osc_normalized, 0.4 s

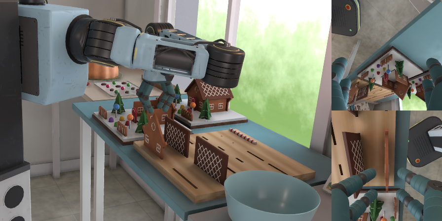R 340 -208 990, 0 0 -100, -86 51 0, 30, tips 19 -23 131, 19 24 131, -19 23 131, -19 -23 131. L 468 328 1044, 10 -43 -90, 98 22 0, 112, tips 19 66 131, 19 -66 131, -19 -66 131, -19 66 131. Base. Camera -704 -878 1352, 82 50 -29, 53 -84 6

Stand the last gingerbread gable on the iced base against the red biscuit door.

[-0.003, -0.009, -0.152, 0.000, 0.000, 0.000, 0.64, 0.000, 0.026, 0.000, 0.000, -0.035, 0.001, 0.000, -0.032, 0.000, 0.000, 0.030, 0.000, 0.000, 0.000, 0.000, 0.000, 0.000, 0.000, -1.00, 0.000, 0.000, 0.000, 0.000, 0.000, 0.000, 0.000, 0.000, 0.000, 0.000, 0.000, 0.000, 0.000, 0.000, 0.000]
